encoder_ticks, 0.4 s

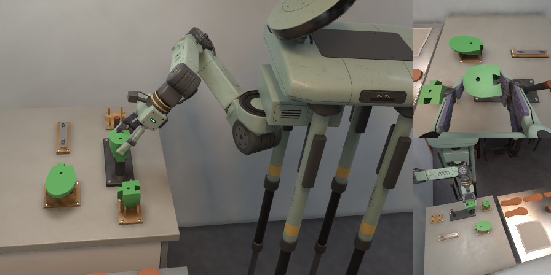R joints 65 106 -53 140 -89 89 76, 615 72 139, 64 7 -77, 10 -99 -1, 62. Torso joints 604. Base. Camera 584 1336 1072, -13 -80 -58, -99 9 9
2782,3259,1448,3643,1030,3062,2915,62,604,0,0,2048

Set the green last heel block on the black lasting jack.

2782,3258,1441,3646,1021,3058,2917,52,605,0,0,2048
